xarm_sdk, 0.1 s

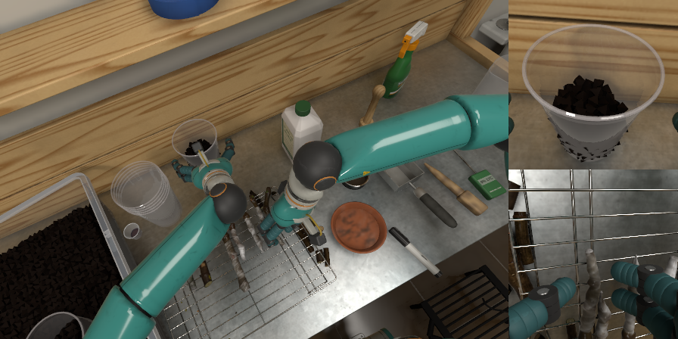R 451 83 108, -2 29 -96, -8 95 29, 26, tips 0 -22 145, 12 21 146, -12 21 146. L 707 162 124, 86 1 -51, 2 -100 1, 124, tips 0 71 146, 12 -70 146, -12 -70 146. Camera 296 156 698, 47 -13 -87, -43 -90 -10
right.set_servo_cartesian([451.3, 82.6, 108.5, 163.2, 0.3, -175.3])
right.set_gripper_position(179)
right.move_thumb(0.0, -22.1, 145.0)
right.move_index(11.5, 21.5, 146.2)
right.move_middle(-11.5, 21.5, 146.2)
left.set_servo_cartesian([707.2, 161.9, 123.6, 179.4, -59.4, 1.5])
left.set_gripper_position(836)
left.move_thumb(0.0, 71.0, 145.6)
left.move_index(11.5, -70.2, 146.4)
left.move_middle(-11.5, -70.2, 146.4)

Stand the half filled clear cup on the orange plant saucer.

right.set_servo_cartesian([449.3, 84.2, 98.5, 163.2, 0.3, -175.3])
right.set_gripper_position(0)
right.move_thumb(0.0, -10.2, 140.8)
right.move_index(11.5, 11.7, 143.0)
right.move_middle(-11.5, 11.7, 143.0)
left.set_servo_cartesian([729.4, 161.8, 112.4, 179.3, -59.6, 1.5])
left.set_gripper_position(837)
left.move_thumb(0.0, 70.9, 145.7)
left.move_index(11.5, -71.0, 146.4)
left.move_middle(-11.5, -71.0, 146.4)
